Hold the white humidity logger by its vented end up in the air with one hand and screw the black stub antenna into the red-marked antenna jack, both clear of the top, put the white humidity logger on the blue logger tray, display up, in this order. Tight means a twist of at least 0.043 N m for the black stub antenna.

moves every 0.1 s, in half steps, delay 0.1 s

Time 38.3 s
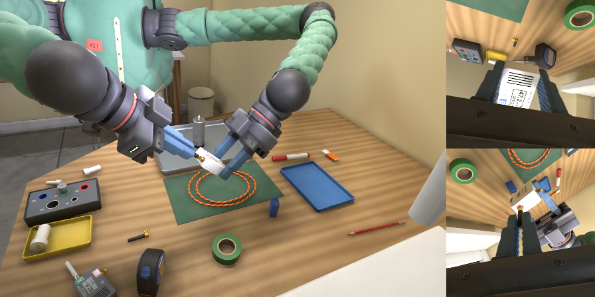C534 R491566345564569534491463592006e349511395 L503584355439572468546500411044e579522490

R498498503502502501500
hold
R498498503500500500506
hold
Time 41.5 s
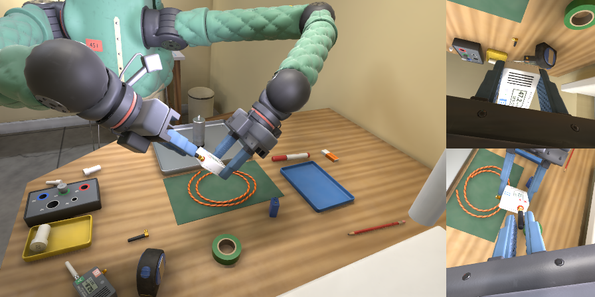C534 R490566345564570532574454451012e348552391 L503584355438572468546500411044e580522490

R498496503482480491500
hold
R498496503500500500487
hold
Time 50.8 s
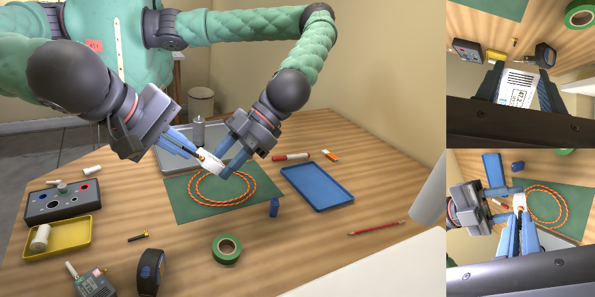C534 R491566345563570534437572470006e346535391 L503584354438572468546500411044e580523490

R498494503570578537500
R498494503569576538500
R498496503569576538500
R497496500570578537500
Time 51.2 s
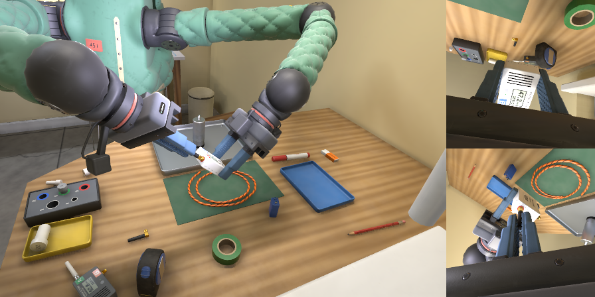C534 R491566345564569534424549542006e346526392 L503584355438572468546500411044e580523490

R497496500570578537500
R496496502570576537500
R496496502570576537500
R498496503570576537500
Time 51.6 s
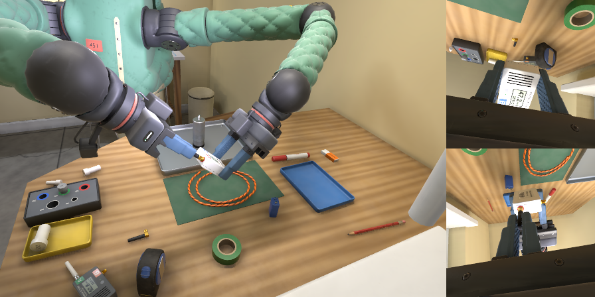C534 R491566345564569534456497590006e347517393 L503584354438572468546500411044e580522490

R496494502570578537500
R498494503570578537500
R496496502554560529500
R497496500529532515500
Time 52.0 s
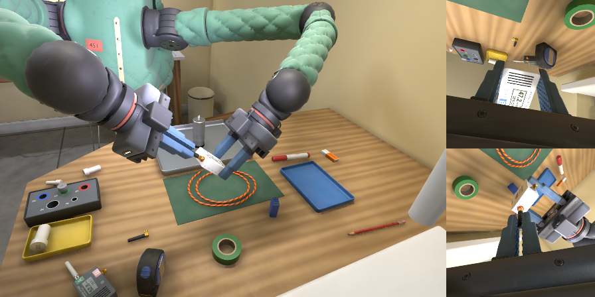C534 R491566345564569533513447584006e349509396 L503584355438572468546500411044e580522490

R497496500
hold
hold
R496496502498500499510
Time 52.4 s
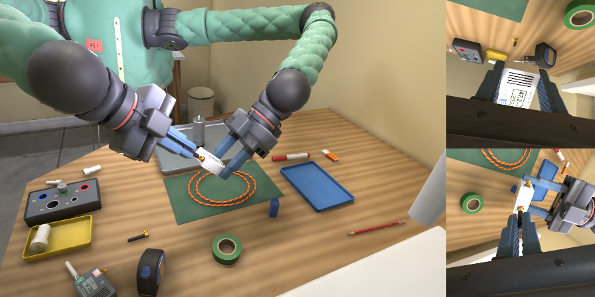C534 R491566345564569533528438574006e350506397 L503584354438572468546500411044e580522490

R498496503500500500507
R496496502500500500500
hold
R498496503
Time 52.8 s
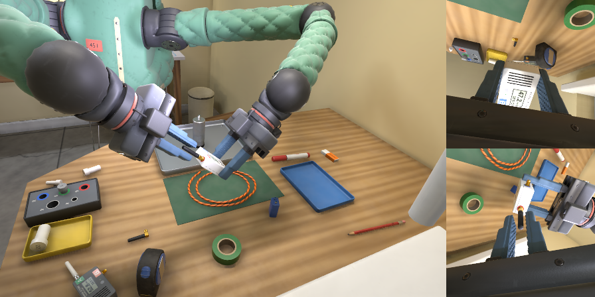C534 R491566345564569533528438573016e350506397 L503584355438572468546500411044e580523490

hold
R498496503483484492500
R498496503459454478500
R498498503439432468500
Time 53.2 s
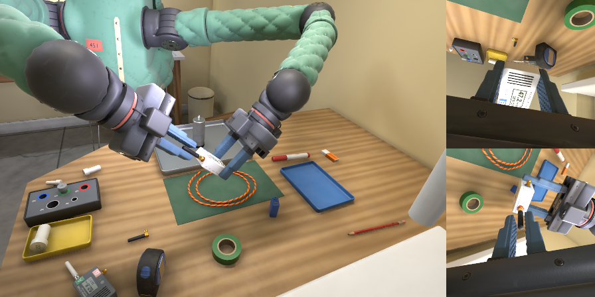C534 R491566345564569533524441577013e350507397 L503584355438572468546500411044e580523490

R499498502430424463500
R498498503428422462500
R498496503428422462500
R498496503429424465500
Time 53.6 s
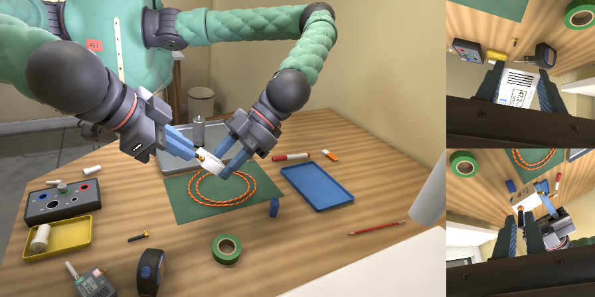C534 R491566345564569534469483594013e347516394 L503584354438572468546500411044e580523490

R498496503431426465500
R498496503430422463500
R496498502428422462500
R499496502428422462500e520546497
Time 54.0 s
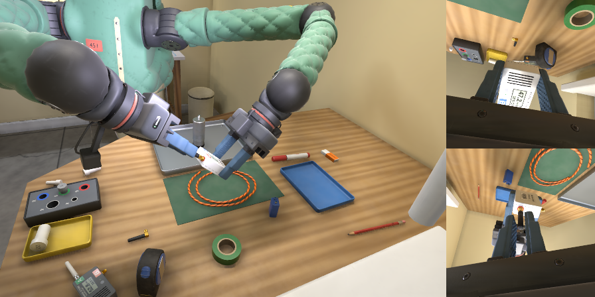C534 R491566345563570534428537559013e346525392 L503584355438572468546500411044e580523490

R498496503430424463500
R499496504430424463500
R498498503428422462500
R499496502430424463500
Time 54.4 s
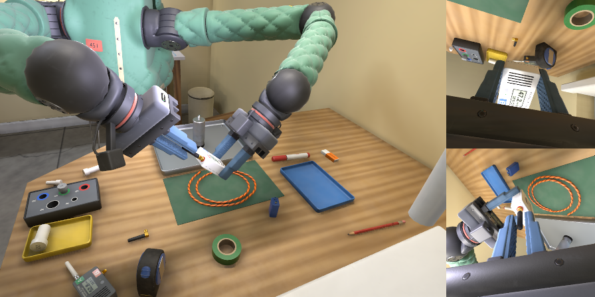C534 R490566345563570533429570489013e345532391 L503584355438572468546500411044e580523490

R499496502430424463500
R498496503430424463500
R498496503430424463500
R498496503428422462500
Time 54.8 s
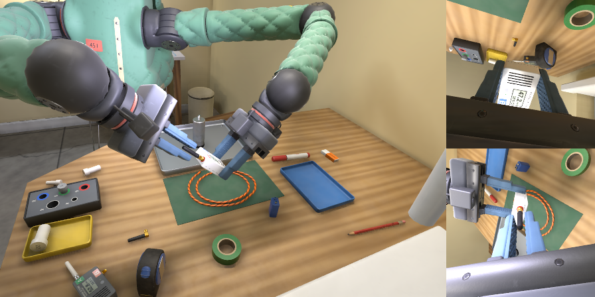C534 R491566345563570533472561426013e346540391 L503584355438572468546500411044e580523490

R498496503430424463500
R498498503429424465500
R499496502427422464500
R499496502430424463500
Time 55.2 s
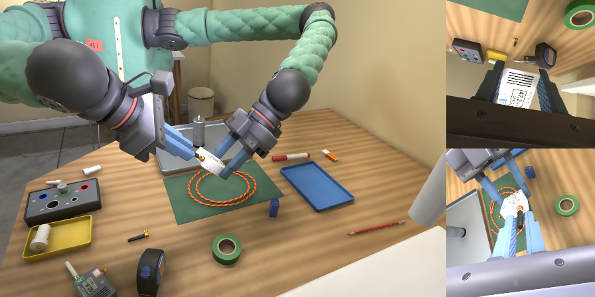C534 R490566345564570532531515406013e346546390 L503584355438572468546500411044e580523490

R498498503430422463500
R498496503431424465500
R498496503430422463500
R499496502444440472500
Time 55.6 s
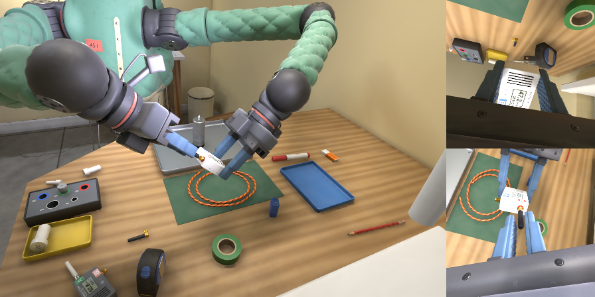C534 R490566345564570533572461442013e348552391 L503584355438572468546500411044e580523490

R499496504471468485500
R499496504491490495500
hold
R496496502500500500487
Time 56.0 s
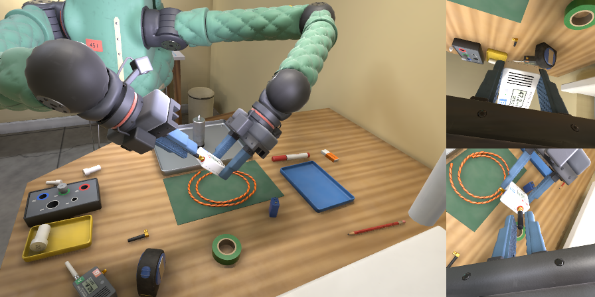C534 R491566345564570533577441476013e349555391 L503584355438572468546500411044e580523490

R496496502
hold
hold
hold
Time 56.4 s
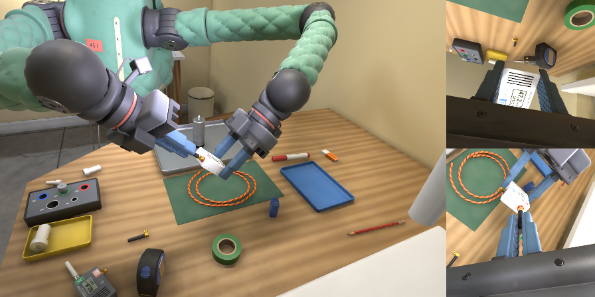C534 R490566345564570533577441476006e349555391 L503584355439572468546500411044e580523490

hold
R499496502515518507500e517490501
R499496502541546522500
R498496503561568532500
R498496503567576534500
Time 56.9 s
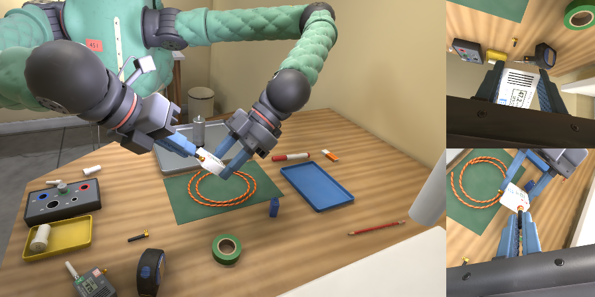C534 R491566345564570533576451457006e348552391 L503584354439572468546500411044e580522490

R498496503569576535500
R499496502570578537500
R499496502569578535500
R498496503569578535500
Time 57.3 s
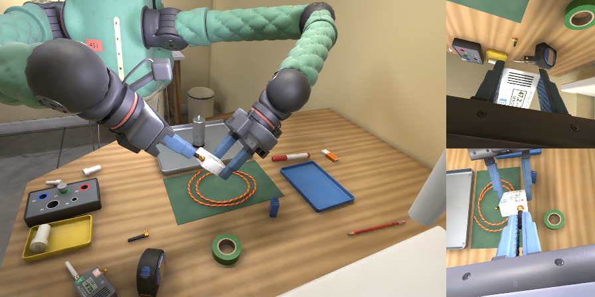C534 R491566345563570533545502411006e347547391 L503584355438572468546500411044e580523490

R498496503569578535500
R499496502570578537500
R499496502570578537500
R499498502569578535500
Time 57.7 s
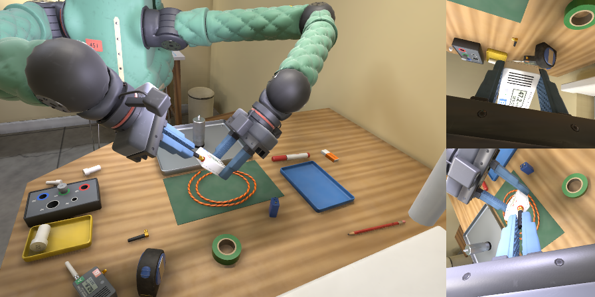C534 R490566345563570533487552415006e346541391 L503584354438572467546500411044e580523490

R498496503569576535500
R498496503569578535500
R499496502567578537500e521464506
R499496502570578537500
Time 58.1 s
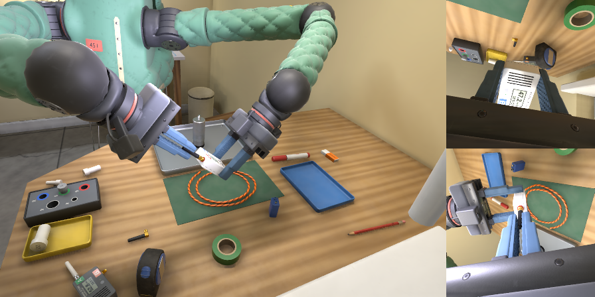C534 R490566345563570534438572469006e345535391 L503584354439572468546500411044e580522490

R499496502569576535500
R498496503570578537500
R498496503570576537500
R498496503570576537500
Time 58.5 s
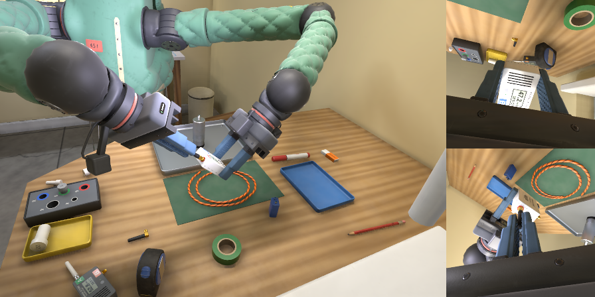C534 R491566345564569534424549542006e345527392 L503584354438572468546500411044e580523490

R499496502572578538500
R498496503570578537500
R498496503570576537500
R498496503570576537500
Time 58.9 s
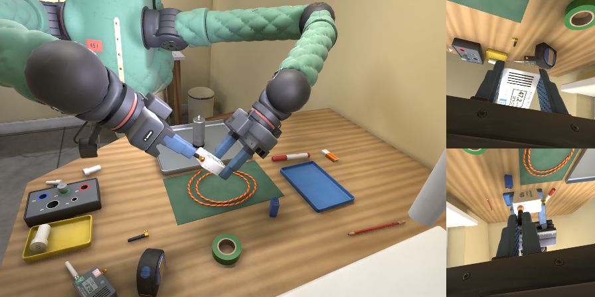C534 R491566345564569534455498589006e346518393 L503584355439572468546500411044e580523490

R499496502569576535500
R499496502570578537500
R498496503555560530500
R498496503529530515500
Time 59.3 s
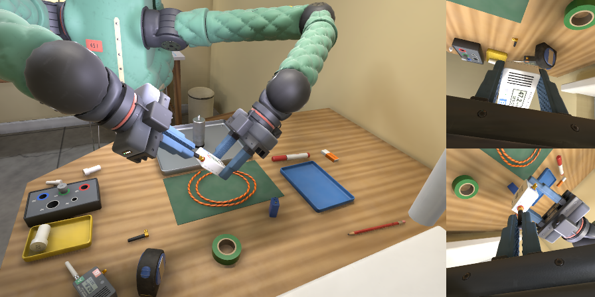C534 R491566345564569533513447584006e349510396 L503584354438572468546500411044e580523490

hold
hold
hold
R498496503498500499510
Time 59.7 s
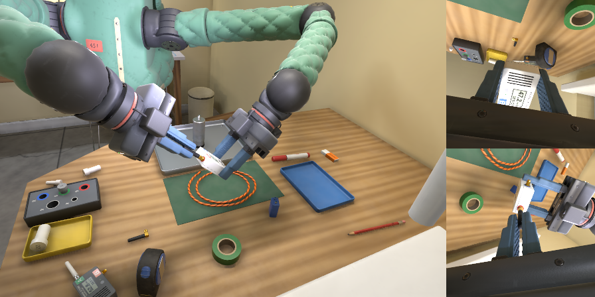C534 R491566345564569533528439574006e350507396 L503584355438572468546500411044e580523490

R498496503500500500507
R498496503500500500500
hold
R496498502483484492500
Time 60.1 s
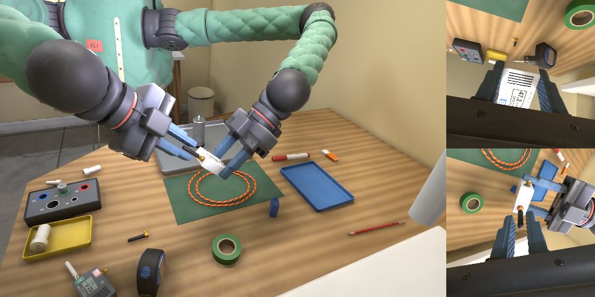C534 R491566345564569533528439574013e350507396 L503584355438572468546500411044e580523490

R496496502459456478500
R498496503439432468500
R499498502431424465500
R499498502430424463500
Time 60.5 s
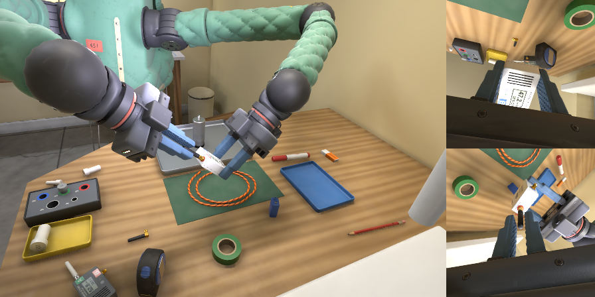C534 R490566345564569533498458591013e348512395 L503584355438572468546500411044e580523490

R498496503430424463500
R496496505431426465500
R498496503430424463500e518550493
R498496503428422462500
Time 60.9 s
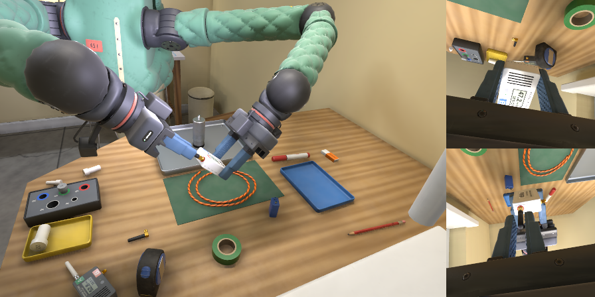C534 R491566345564569534445510583013e346521393 L503584355438572468546500411044e580523490

R498496503430424463500
R498498503431426465500
R499498502431426465500
R499496502430424463500
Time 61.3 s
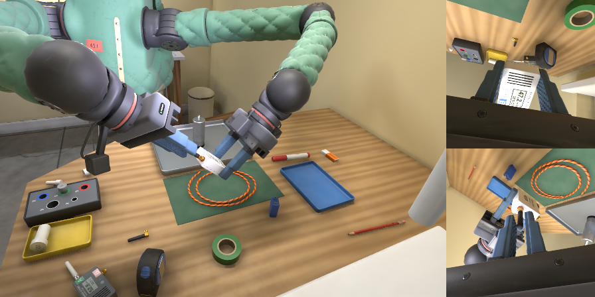C534 R490566345564570533423558526013e345529391 L503584355438572468546500411044e580523490

R498496503430424463500
R498496503430424463500
R499496504431426465500
R499498504431426465500
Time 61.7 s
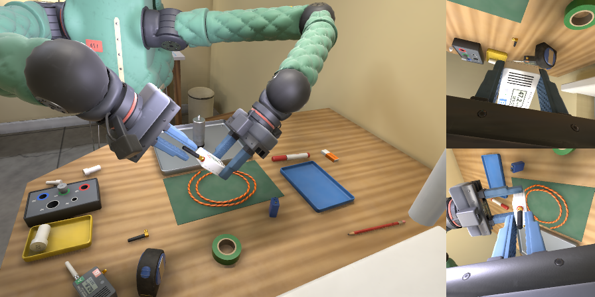C534 R490566345563570533446571454013e345537391 L503584355438572468546500411044e580523490

R498496503430424463500
R497498500430422463500
R499496502431424465500
R499496502430424463500
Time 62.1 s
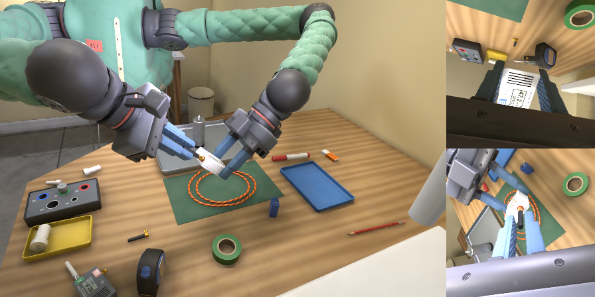C534 R490566345563570533500542409013e346544390 L503584355438572468546500411044e580523490

R498496503428424462500e520526503
R498496503430424463500
R498496503430424463500
R498496503430424463500
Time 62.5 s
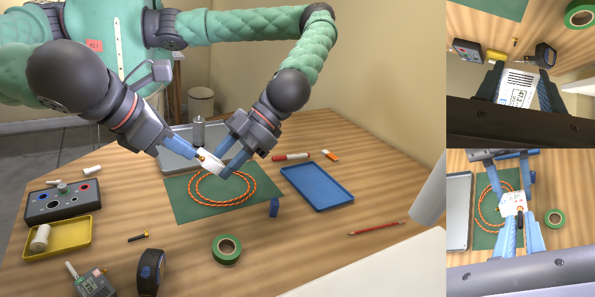C534 R491566345564570533554489417013e347548391 L503584355438572468546500411044e580523490

R499496502430424463500
R498496503429422465500
R498496503429424465500
R498496503445440473500
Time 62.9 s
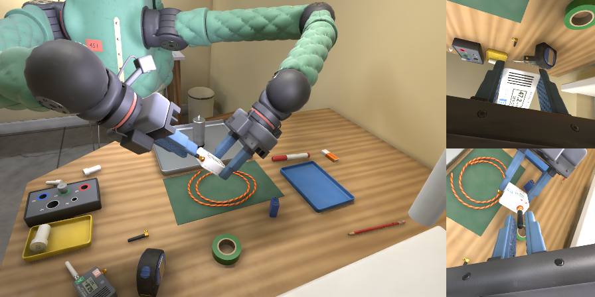C534 R491566345564569533577442473013e348554391 L503584355438572468546500411044e580523490

R498498503473470486500
hold
R499496502498500499500
R499496502500500500487
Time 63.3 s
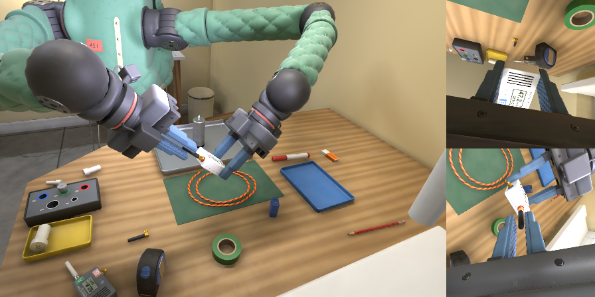C534 R490566345564570533571430509013e349556391 L503584355438572468546500411044e580523490

hold
hold
hold
hold
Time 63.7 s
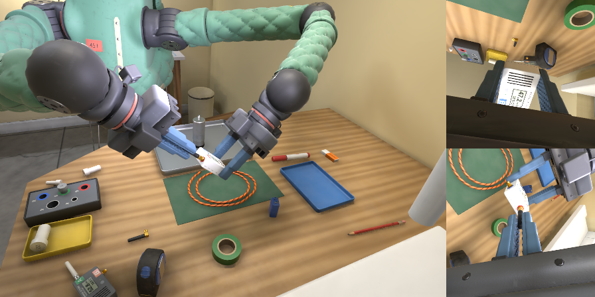C534 R491566345564570533571430509006e349556391 L503584355438572468546500411044e580523490

hold
R498496503515516507500
R498496503543546520500
R498496503562568531500
R498494503569576535500
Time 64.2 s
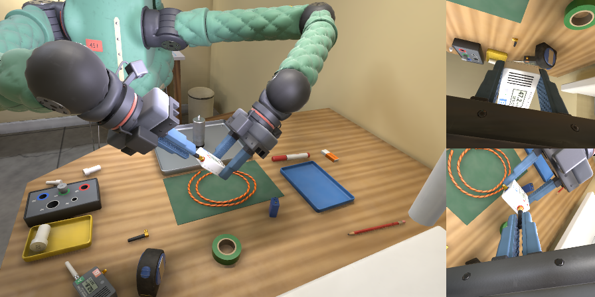C534 R491566345564569533576438482006e349555391 L503584355438572468546500411044e580523490

R498496503570578537500
R498496503571578535500
R498496503571578535500
R498496503570578537500
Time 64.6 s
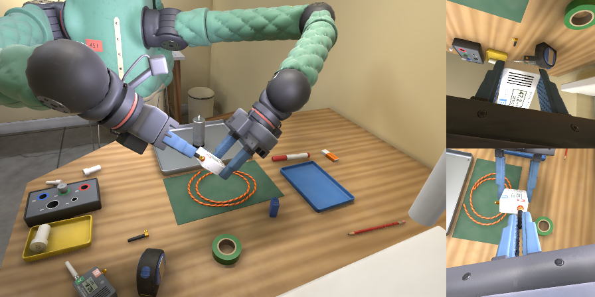C534 R491566345564570533559483421006e348551391 L503584355438572468546500411044e580523491

R499494502569576535500
R499494502570578537500
R497496500569578535500e514472501 Le495500484
R496496502570580537500
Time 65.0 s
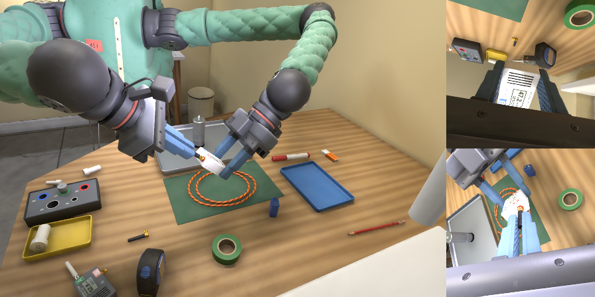C534 R491566345563570533508537407006e347545391 L503584354438572467547500411044e580523491

R496496502570578537500
R498496503570578537500
R499496502569578535500
R499496502569578535500
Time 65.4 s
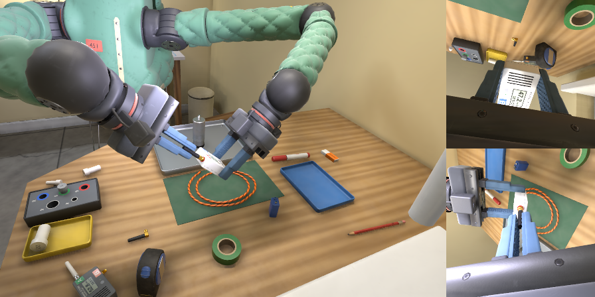C534 R491566345563570534451570448006e346538391 L503584354438572468546500411044e580523490

R497496500570578537500
R497496500570578537500
R497496500567576537500
R496494502569578538500e522466507
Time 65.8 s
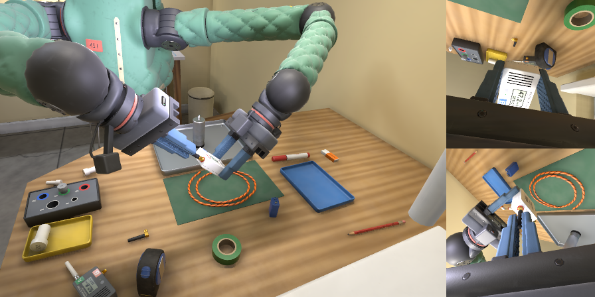C534 R491566345564569534423561519006e345532391 L503584354439572468547500411044e580523490

R498494503569578538500
R498496503570578537500
R497496500570578537500
R497496500570578537500
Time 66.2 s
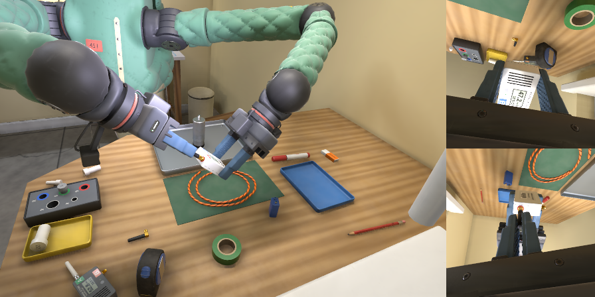C534 R491566345564569534441516579006e346523392 L503584355438572468546500411044e580523490

R497494500570576537500
R498496503570578537500
R496496502555562530500
R496496502529532515500
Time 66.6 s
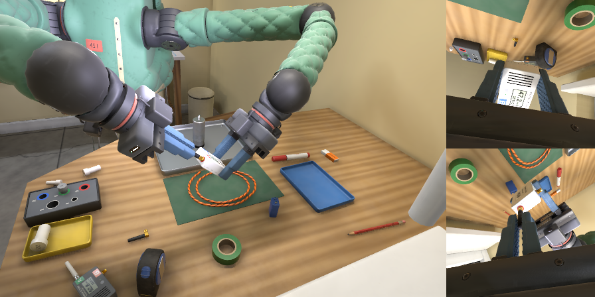C534 R491566345564569533492463593006e347515394 L503584355438572468546500411044e580523490

hold
hold
hold
R498496503500500500510
hold
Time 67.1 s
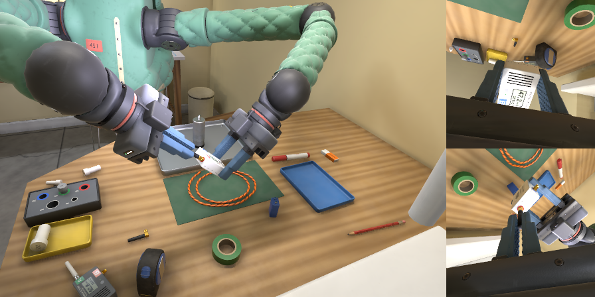C534 R491566345564569533500456590006e348513395 L503584354438572468546500411044e580523490

hold
hold
R494492501500500500514
R491488498
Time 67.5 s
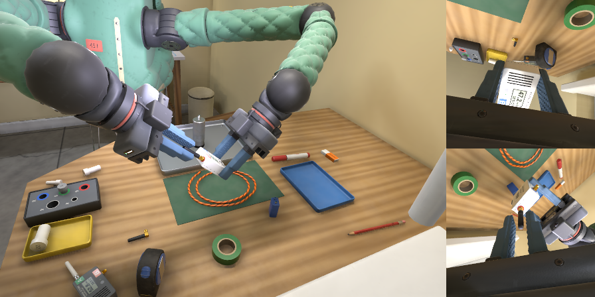C534 R491566345564569533500456590016e348513395 L503584355438572468546500411044e580523490

R478478493
R463466486
R442456473 L502496507503498500500
R424454464 L511496511506494499500
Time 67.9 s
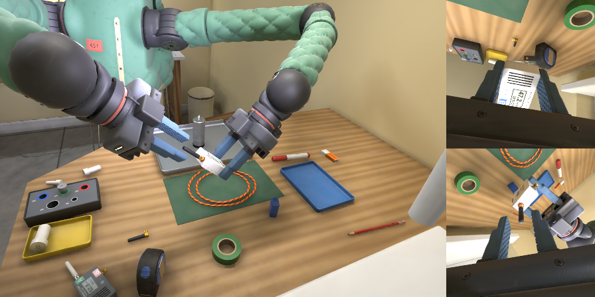C534 R487563343564569533501456590030e345511395 L503584354438572468546500411044e580523490

R412460457e468498498 L530500523512486497500
R412470460 L553502536522474494500
R427478467 L576504552532464492500
R452486480 L594506562539458489500
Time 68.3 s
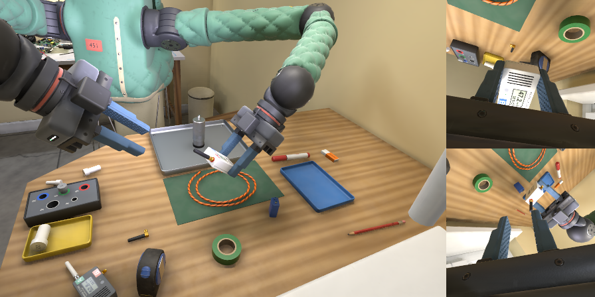C534 R471555334564569533501456590030e334507395 L509585359443576468555507417044e581524496

R475492490 L603508570541452489500
R490496497 L605508571541450489500
L605508571540448488500
L603508572538448484500
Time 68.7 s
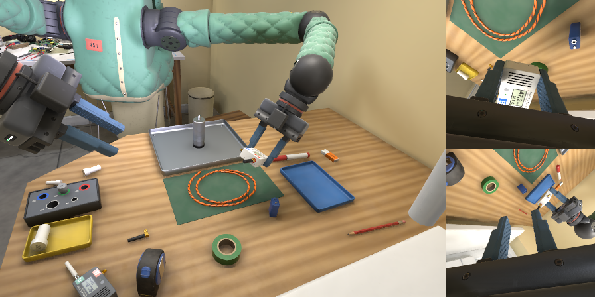C534 R464554331564569534500456590030e331507395 L529587371458587474579522443044e585531509

R498496503 L602508571533446483500
L605506571532444482500
L601508568529444479500
L597512567529442479500
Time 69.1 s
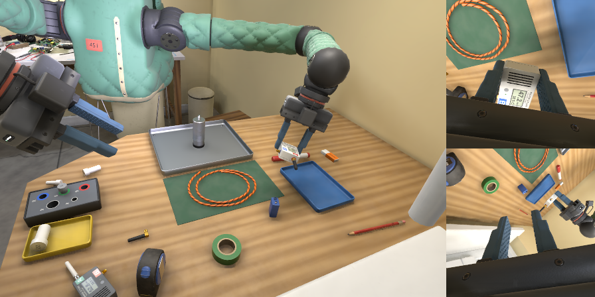C534 R464554331564569534500456590030e331507395 L551589385475596484596522483044e586545519

L583526559526444480500
L566548549523446480500
L543568533516456482500
L521578519511470486500
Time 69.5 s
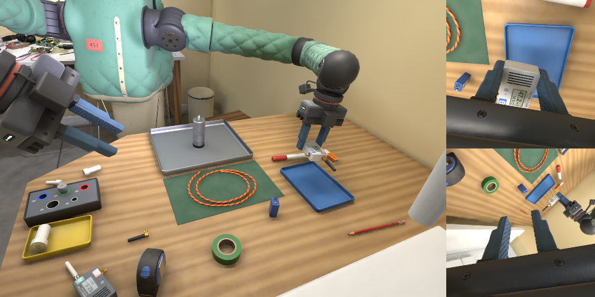C534 R464554331564569533500456590030e331507395 L568596397493600495597508524044e586556525

L508568509506482492500
L502546504
L499522504e503472487
L498506503498500499500
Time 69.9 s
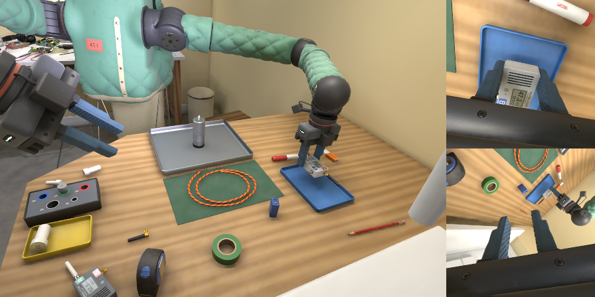C534 R464554331564569534500456590030e331507395 L571610399500600500592500539044e586557525

hold
hold
L498496503
L498500503
